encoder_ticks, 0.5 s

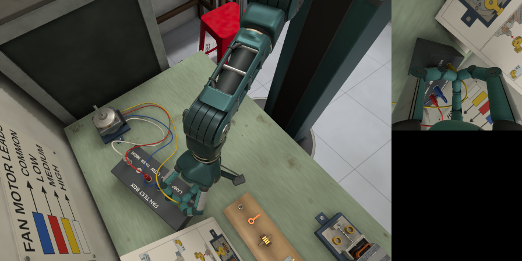R joints -30 17 62 -1 -72 7, 527 241 82, 68 29 -67, 62 26 74, 3, tips 0 -9 134, 9 5 136, -9 5 136. Torso joints 835. Base. Camera 490 364 623, -14 -45 -88, -88 47 -10
1708,2244,2753,2041,1233,2131,3,0,-9,134,9,5,136,-9,5,136,835,0,0,2048

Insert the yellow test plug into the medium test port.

1708,2242,2756,2041,1232,2131,20,0,-19,137,16,9,136,-16,9,136,835,0,0,2048
